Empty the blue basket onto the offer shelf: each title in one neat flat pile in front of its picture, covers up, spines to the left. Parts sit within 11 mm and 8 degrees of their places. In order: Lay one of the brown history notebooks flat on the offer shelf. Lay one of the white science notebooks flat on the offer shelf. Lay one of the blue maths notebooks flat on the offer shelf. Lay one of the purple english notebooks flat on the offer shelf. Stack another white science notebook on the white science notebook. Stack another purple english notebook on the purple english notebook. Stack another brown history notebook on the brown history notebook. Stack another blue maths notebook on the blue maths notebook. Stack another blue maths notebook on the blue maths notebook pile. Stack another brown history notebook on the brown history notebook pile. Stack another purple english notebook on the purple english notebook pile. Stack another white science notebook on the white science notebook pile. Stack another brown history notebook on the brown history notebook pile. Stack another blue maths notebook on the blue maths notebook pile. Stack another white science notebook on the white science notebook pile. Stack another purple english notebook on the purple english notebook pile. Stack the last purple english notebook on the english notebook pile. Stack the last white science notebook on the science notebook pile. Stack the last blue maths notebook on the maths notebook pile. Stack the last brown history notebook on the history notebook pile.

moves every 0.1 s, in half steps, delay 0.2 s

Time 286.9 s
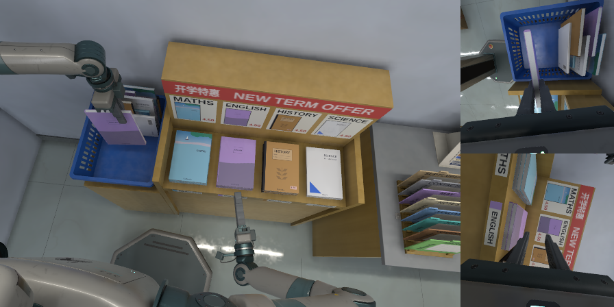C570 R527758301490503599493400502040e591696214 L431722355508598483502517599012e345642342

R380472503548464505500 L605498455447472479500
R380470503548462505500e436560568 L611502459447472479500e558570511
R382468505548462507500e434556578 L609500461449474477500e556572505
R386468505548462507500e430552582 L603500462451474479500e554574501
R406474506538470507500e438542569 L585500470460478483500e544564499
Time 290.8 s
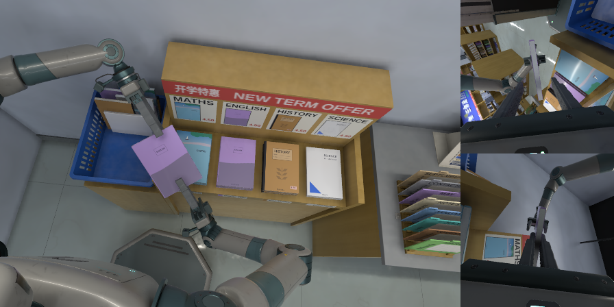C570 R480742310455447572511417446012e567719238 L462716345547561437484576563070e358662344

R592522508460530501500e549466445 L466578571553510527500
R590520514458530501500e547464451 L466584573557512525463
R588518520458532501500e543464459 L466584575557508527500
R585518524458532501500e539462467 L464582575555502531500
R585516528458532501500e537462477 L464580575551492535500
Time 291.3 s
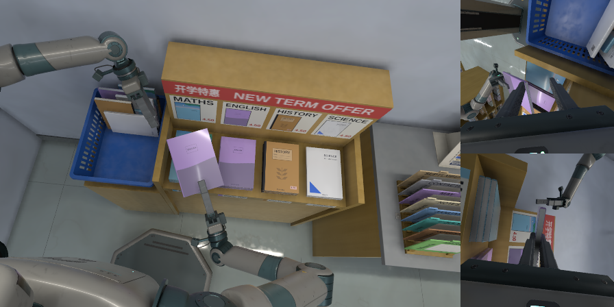C570 R501749312475475594501403475012e578711226 L454732362529588463478544587032e361655346

R585516532458532501500 L466578571545486537500
R583518536460530501500 L468580563539486535500
R581524536462528501500 L475576551531488531500
R573536532468524501500 L481564532520492520500
R561548524474520501500 L490548516e532518501
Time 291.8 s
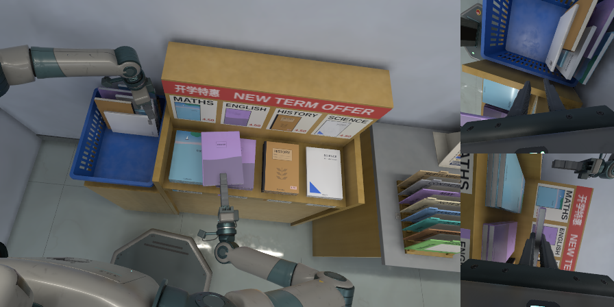C570 R518753319497507600500400507012e585704222 L447749376507600494466508593033e368652348

R544548515484514500500 L494526502504498502500
R528536507490508500500
R514520502496504500500 L498500496502500500500
hold
hold
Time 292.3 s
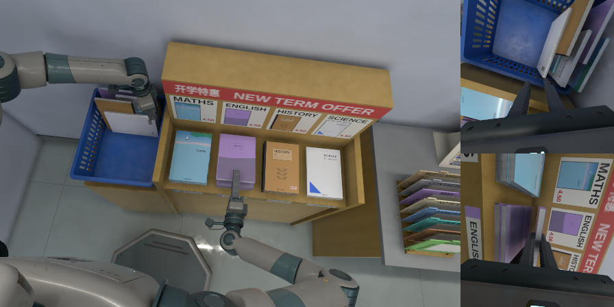C570 R530764324509524597503403524012e586702223 L446757379500600500463500593033e374655348

hold
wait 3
R494494498
hold
hold
R498496498
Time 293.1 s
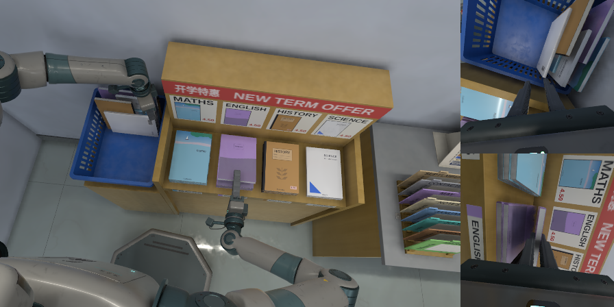C570 R530764324510524596503403524012e586702223 L446757379500600500463500593033e374655348

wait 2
R498504500 L500512506500524500500
R498510500 L502528516502550500500
R498510500 L505550522502572500500
R498504500502500500540 L505564524502574500500
R500500500502500500540 L502578516502552500500
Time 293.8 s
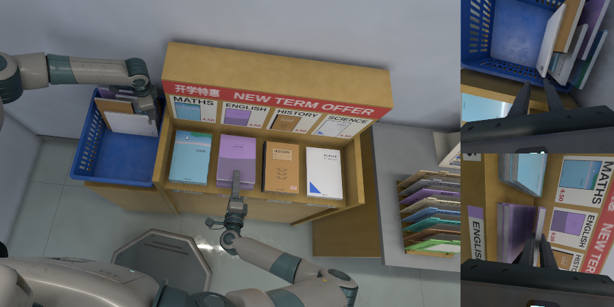C570 R530765324510524597503403524012e585703223 L446760381500600500481500598033e377658348

R500500498498500500540e502496510 L500584506e536554487
R500504496480500502514e514480516 L498580498e530550487
R498508494460500503500 L498566494
R496510490446500505500 L494544484
R494508484444500505500 L491526476
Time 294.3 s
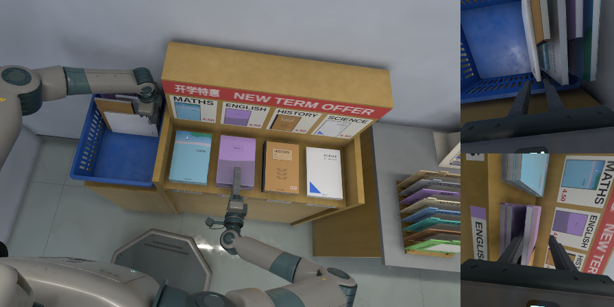C570 R530766324510530595503405530059e588700225 L447778384500600501510499600033e383670345

R493504472456498505500 L475518477
R491502458472498503500 L456520485
R491500446486500502500 L446522493
R491498444494500500481 L450518497
R489494458500500502500 L466512499
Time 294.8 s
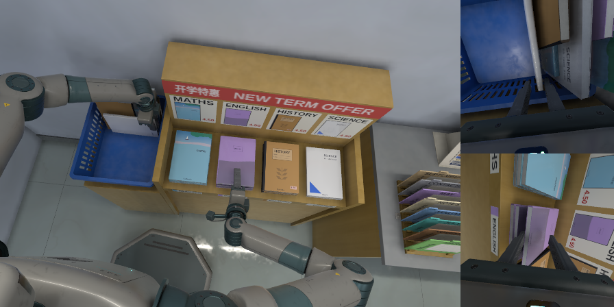C570 R530768318508560580506420560059e592693228 L442785381500600501509499600033e378673344

R487490474506500504500 L484506502500500500467
R476482483510502508500
R466476481514504512500 L498500500
R458470479518506512500e486524488 L498498498
R457468477522508513500e480530488 L498496496
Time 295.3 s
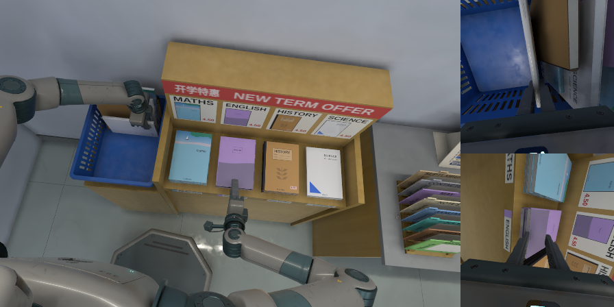C570 R526766311506559581509419558040e592694223 L437787381500600501509499600011e375674343

R456466479522510511500e476538487 L496482488
R458466479524510509500e470544483 L497464476e484472508
R460466483524510509500 L493430456e466448513
R464466485526512509500 L494402434e452432513
R468468491526512509500 L490382420e444424511
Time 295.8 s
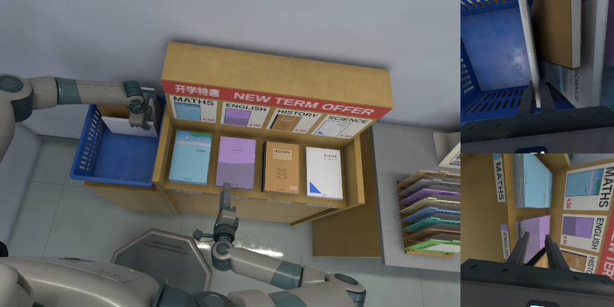C570 R517760306507545589520412543040e587702219 L437784378501600502509498600012e371669344

R470468493526510507500 L488374414e444422507
R470470497526508509500 L488372412498502500500e452420505
R468468497526506509500 L486374410498504500500
R468470497524504511500 L480382405502512498500
R468470497524502513500 L472390401506520496500
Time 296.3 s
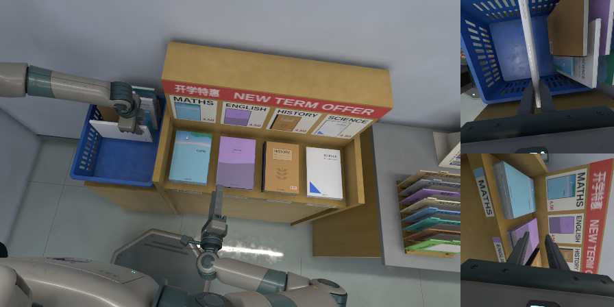C570 R510753305512528595529407524040e579711217 L435758360501600502510498599012e358651346

R466470497522500517500 L470400399512530492500
R464470497522498517500 L476412403516538488500
R464472499520496518500 L508432420520548484500
R464474499520492520500e490510500 L546454437524558483500e500486500
R464474499517490524500e492506510 L581472454531566479500e532502513
